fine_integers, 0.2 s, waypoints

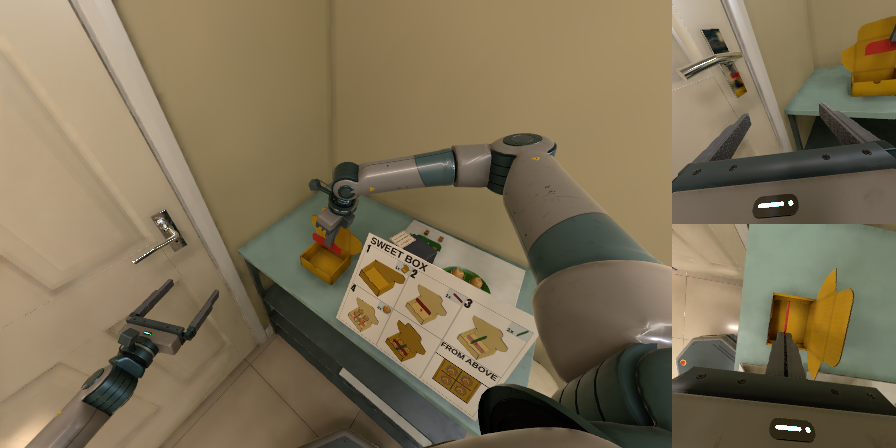R 644 -176 171, 20 13 -97, 56 -83 0, 2. L 625 240 130, 87 -46 -18, -48 -87 -11, 128. Base. Camera 133 -26 755, 69 -23 -69, -32 -95 0
64447,-17633,17097,-29210,-8975,-3508,188,62520,23965,13026,21491,-6631,18389,12800,0,0,0

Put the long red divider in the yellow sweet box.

65732,-15979,11695,-29171,-8958,-3579,1,62526,23977,13049,21474,-6640,18406,12800,2,0,-1
